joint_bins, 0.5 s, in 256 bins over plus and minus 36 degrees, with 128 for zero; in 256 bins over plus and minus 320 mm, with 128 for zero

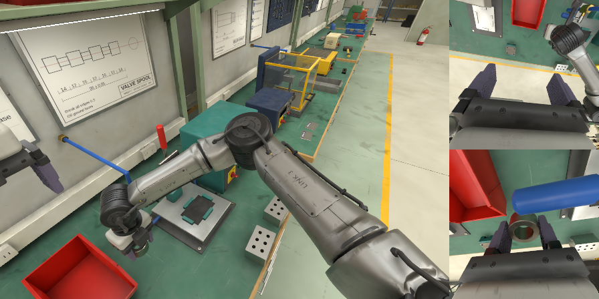R joints 95 37 -113 92 -86 70 -127, 561 -208 155, -1 0 -100, 0 -100 0, 50. L joints 122 0 -98 65 122 -97 65, 521 -73 504, 0 0 -100, 0 -100 0, 94. Torso joints 417. Base. Camera 205 -73 728, 41 -67 -63, -85 -52 0

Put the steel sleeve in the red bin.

118 71 137 73 140 134 130 108 128 128 128 128 128 128 128 255 128 128 128 128
